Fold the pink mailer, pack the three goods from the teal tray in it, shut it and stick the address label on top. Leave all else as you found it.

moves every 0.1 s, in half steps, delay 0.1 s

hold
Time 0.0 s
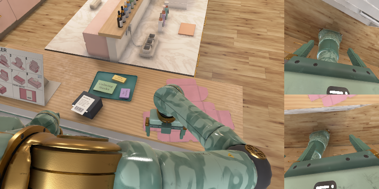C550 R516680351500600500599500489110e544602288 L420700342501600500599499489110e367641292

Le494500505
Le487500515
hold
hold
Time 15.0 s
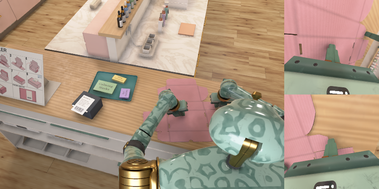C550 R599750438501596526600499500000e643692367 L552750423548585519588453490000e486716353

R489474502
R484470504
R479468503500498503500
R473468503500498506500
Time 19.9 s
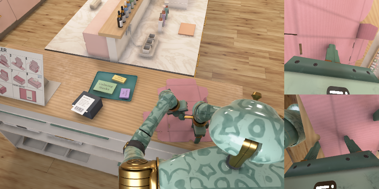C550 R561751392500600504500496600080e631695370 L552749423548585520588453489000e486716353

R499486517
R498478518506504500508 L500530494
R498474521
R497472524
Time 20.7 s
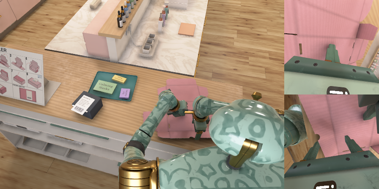C550 R561744394501600503500497600083e631690373 L552749423548585520588453489000e486716353

R499522482504502502500
R499532484 L500530497
R499534493 L499530499
R500522503
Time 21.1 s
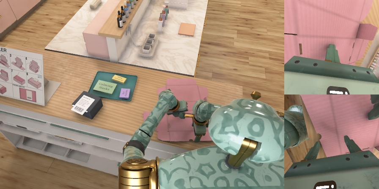C550 R561748391500600506501494600080e631694370 L552749423548585520588453490000e486716353

R501510507
R501502513
R501498516
R501488516
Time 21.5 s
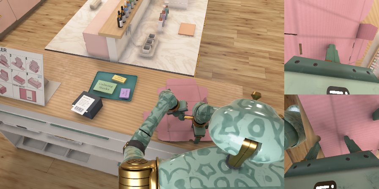C550 R561750392500600505501495600081e631694370 L552750423548585520588453490000e486716353

R501476518
R502468523503502506500e508492503
R503464530502502511500
R507464540502500514500
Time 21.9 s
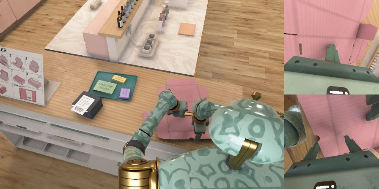C550 R561746394499600505501495600082e632692371 L552749423548585520587453489000e486716353

R510466550504500513500
R513476559504500513500 L499530499
R514488563502500514500
R515504567501500513500
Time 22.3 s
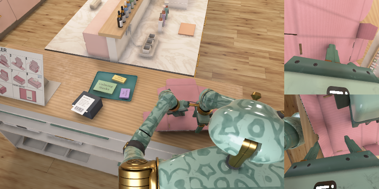C550 R562738404486599505501495600081e636691371 L552749423548585520587453490000e486716353

R515520567502500511500
R514532557504500507500
R513540545
R510536532
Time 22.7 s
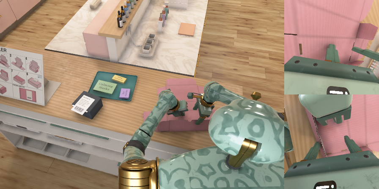C550 R565742415479598505501495600081e635693370 L552749423548585520587453490000e486716353

R509534522
R509532519
R509524516506504497500
R509488513506516495500
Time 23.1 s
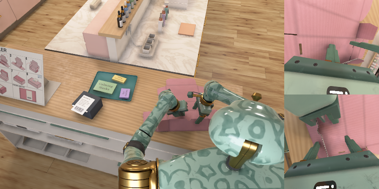C550 R565744417479598502501498600082e633693370 L552749423548585520587453489000e486716353

R509450510505530493496
R513424499502538493500
R521422481499542493474
R539446459496546493500
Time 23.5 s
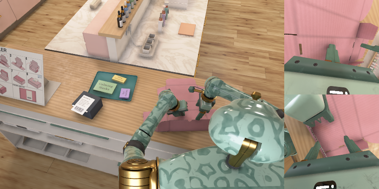C550 R567732416484599506525498597064e638685373 L552750423549585520587453490000e486716353

R558474439493546493473
R571492427492546494500
R579502420492548494475
R576514420492548494500
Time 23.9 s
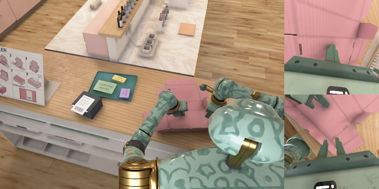C550 R578726404490599507553499585025e649680370 L552750423549585519587453490000e486716353

R567528431490546492500
R548554448489546494500e531520466
R529578466490546495500
R517586480492540494500
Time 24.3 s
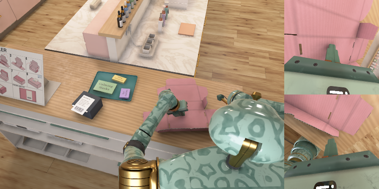C550 R593735388497600504582501557000e663682359 L552750423548585519587453489000e486716353

R509576489495532494500
R504546496497518497500
hold
R501502501
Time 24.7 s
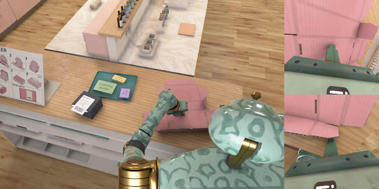C550 R595748386500600500592500540000e662687358 L552750423548585519587453490000e486716353

R500502503500500500500
R501502507500504500500
R506500533500514500500
R510500561499524501500
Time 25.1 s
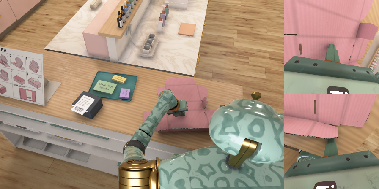C550 R595748387500600501593499537000e661687358 L552750423548585520587453489000e486716353

R503502565497532503500
R489502559500536506500
R476500551500536508500
R467500547498532510500
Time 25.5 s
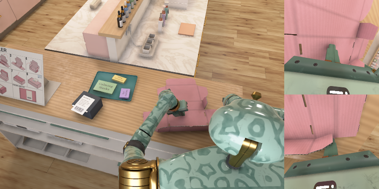C550 R594748400497600500599503513000e656686362 L552750423548585519588453490000e486716353

R458500549499520511500
R452500549501508510500
R448500531501500510500
R444500513502500511500
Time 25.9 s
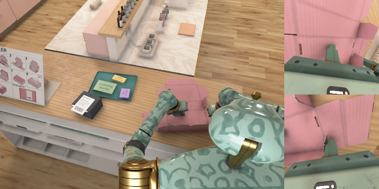C550 R585748410489599499599511500000e648688367 L552750423548585519588453490000e486716353

R448500493502500509500
R457502480500500503500
R467502473
R479502474
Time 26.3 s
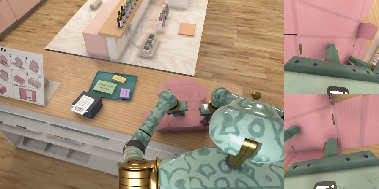C550 R575748408485599500599515500000e644689368 L552750423548585519587453489000e486716353

R487502482
R496498496501500501520
R502472514516500499500
R509440527529500496540
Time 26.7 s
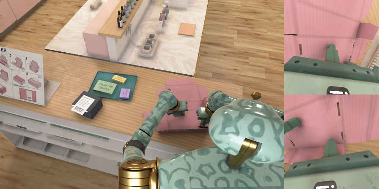C550 R572747404485599501599515500002e644690368 L552750423549585519587453489000e486716353

R513420526534500493524
R519418518536502492528
R532446511534502490500
R543482509533504489520
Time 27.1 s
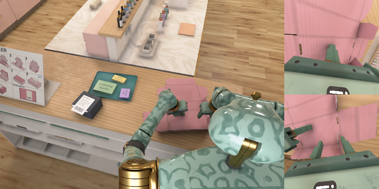C550 R576729408490595529600509503070e651681368 L552750423549585519587453489000e486716353

R535516506533504489500
R517540504534504490504
R505556509536504495500
R501566513533502497500
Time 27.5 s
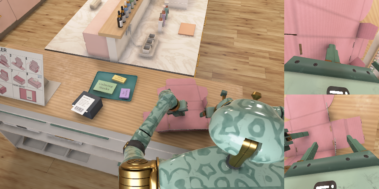C550 R582732409498586550600502502095e654685365 L552750423548585519587453489000e486716353

R500562521520502498500
R500552530
R499538531
R500524530500498500500
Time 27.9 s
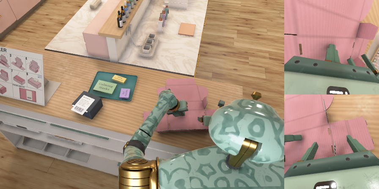C550 R582745413500577563600500500095e652693361 L552750423548585519587453489000e486716353

R500516527
R500510527500500500500
R500512527
R500512527
